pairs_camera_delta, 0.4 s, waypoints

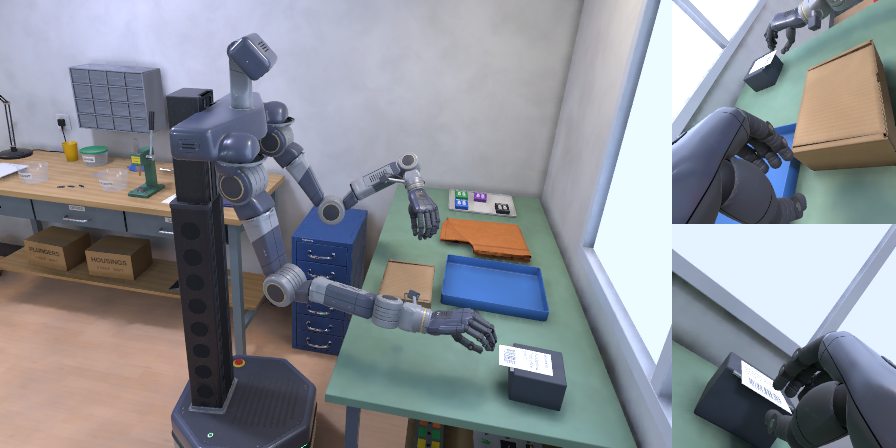R 345 281 1168, 71 70 6, 64 -60 -48, 20, tips 15 29 124, 21 64 125, 4 65 125, -12 65 121, -28 68 110. L 262 31 1590, 2 98 22, -25 -20 95, 34, tips 15 -22 124, 21 -71 126, 4 -71 125, -12 -72 122, -27 -75 109. Base. Camera 816, 3 -91 -41

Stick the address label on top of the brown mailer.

R: position x=+23 y=+9 z=-3 rotation rx=+0.2 ry=-0.1 rz=+0.0 grip=-3 thumb thumb_x=+1 thumb_y=+3 thumb_z=-1 index index_x=+0 index_y=+0 index_z=+0 middle middle_x=+0 middle_y=+0 middle_z=+0 ring ring_x=-1 ring_y=-1 ring_z=+0 little little_x=+0 little_y=+0 little_z=+0 | L: position x=+0 y=+0 z=+0 rotation rx=+0.2 ry=-1.1 rz=-0.5 thumb thumb_x=+0 thumb_y=+0 thumb_z=+0 index index_x=+0 index_y=+0 index_z=+0 middle middle_x=+0 middle_y=+0 middle_z=+0 ring ring_x=+0 ring_y=-2 ring_z=+0 little little_x=+0 little_y=+0 little_z=+0 | base forward=+0 left=+0 turn_left=+0.0
